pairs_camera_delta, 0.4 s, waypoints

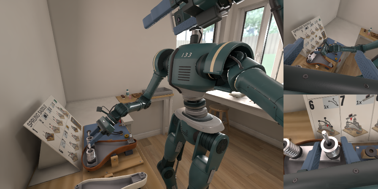R -251 222 648, -69 67 -27, -54 -23 81, 42. L 57 -166 324, -66 14 73, 71 -19 68, 110. Base. Camera 480, -2 -96 -28

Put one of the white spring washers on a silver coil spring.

R: position x=+7 y=-6 z=+3 grip=-1 | L: position x=+0 y=+0 z=+0 | base forward=+0 left=+0 turn_left=+0.0
